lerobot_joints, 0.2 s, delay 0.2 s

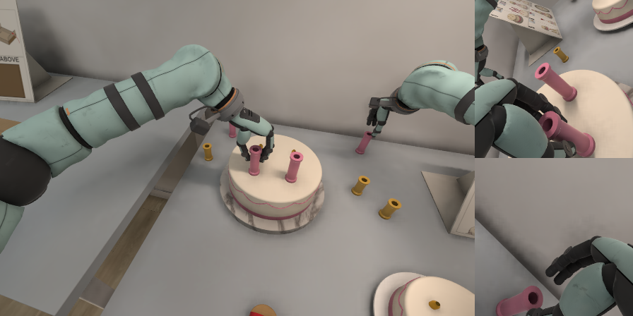R joints 101 65 -84 59 95 -61 56, 761 -382 92, 0 0 -100, 97 -26 0, 40, tips 13 13 104, 18 65 105, 4 65 105. L joints 102 37 -61 74 130 -80 -10, 597 -40 139, -5 -3 -100, -3 100 -3, 13, tips 12 -23 104, 18 -51 105, 3 -46 105. Torso joints 94. Base. Head 0 25. Camera 269 -1 467, 70 0 -71, 0 -100 0
{"right_j1.pos": 101.4, "right_j2.pos": 65.3, "right_j3.pos": -84.2, "right_j4.pos": 58.9, "right_j5.pos": 95.0, "right_j6.pos": -60.7, "right_j7.pos": 55.8, "right_grip.pos": 49, "right_thumb_x.pos": 12.6, "right_thumb_y.pos": 12.9, "right_thumb_z.pos": 104.3, "right_index_x.pos": 18.0, "right_index_y.pos": 65.0, "right_index_z.pos": 105.5, "right_middle_x.pos": 3.6, "right_middle_y.pos": 65.1, "right_middle_z.pos": 104.8, "left_j1.pos": 101.9, "left_j2.pos": 37.1, "left_j3.pos": -61.0, "left_j4.pos": 73.8, "left_j5.pos": 129.6, "left_j6.pos": -79.9, "left_j7.pos": -9.6, "left_grip.pos": 16, "left_thumb_x.pos": 12.3, "left_thumb_y.pos": -23.0, "left_thumb_z.pos": 104.2, "left_index_x.pos": 18.4, "left_index_y.pos": -50.9, "left_index_z.pos": 105.3, "left_middle_x.pos": 3.0, "left_middle_y.pos": -46.2, "left_middle_z.pos": 105.0, "t1.pos": 94.3, "forward.pos": 0.0, "left.pos": 0.0, "turn_left.pos": 0.0, "pan.pos": 0.1, "tilt.pos": 25.0}

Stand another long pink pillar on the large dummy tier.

{"right_j1.pos": 97.8, "right_j2.pos": 63.8, "right_j3.pos": -84.4, "right_j4.pos": 58.3, "right_j5.pos": 91.7, "right_j6.pos": -56.5, "right_j7.pos": 56.4, "right_grip.pos": 33, "right_thumb_x.pos": 12.6, "right_thumb_y.pos": 19.6, "right_thumb_z.pos": 104.3, "right_index_x.pos": 18.0, "right_index_y.pos": 57.0, "right_index_z.pos": 105.4, "right_middle_x.pos": 3.6, "right_middle_y.pos": 58.7, "right_middle_z.pos": 104.8, "left_j1.pos": 102.0, "left_j2.pos": 37.1, "left_j3.pos": -61.0, "left_j4.pos": 73.8, "left_j5.pos": 129.7, "left_j6.pos": -80.1, "left_j7.pos": -9.6, "left_grip.pos": 24, "left_thumb_x.pos": 12.1, "left_thumb_y.pos": -19.8, "left_thumb_z.pos": 104.4, "left_index_x.pos": 18.6, "left_index_y.pos": -54.4, "left_index_z.pos": 105.5, "left_middle_x.pos": 2.9, "left_middle_y.pos": -49.8, "left_middle_z.pos": 105.2, "t1.pos": 94.2, "forward.pos": 0.0, "left.pos": 0.0, "turn_left.pos": 0.0, "pan.pos": 0.1, "tilt.pos": 25.0}
